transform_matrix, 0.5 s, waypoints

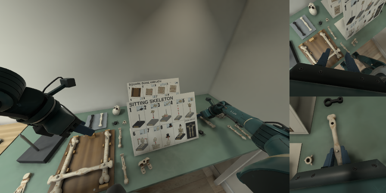R 561 -585 17, 56 14 -82, 24 -97 0, 20. L 371 119 305, 29 -32 -90, -76 -66 -1, 48. Base. Camera 116 -22 570, 81 -21 -55, -25 -97 0
right matrix: 0.793 0.241 0.559 0.561 0.197 -0.971 0.138 -0.585 0.576 0.001 -0.818 0.017; gripper: 0.020
left matrix: 0.589 -0.755 0.288 0.371 -0.684 -0.655 -0.321 0.119 0.431 -0.008 -0.903 0.305; gripper: 0.048
base: 0.000 0.000 0.000

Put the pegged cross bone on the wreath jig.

right matrix: 0.784 0.275 0.556 0.556 0.227 -0.961 0.156 -0.547 0.578 0.003 -0.816 0.164; gripper: 0.001
left matrix: 0.589 -0.755 0.288 0.371 -0.684 -0.655 -0.321 0.119 0.431 -0.008 -0.902 0.305
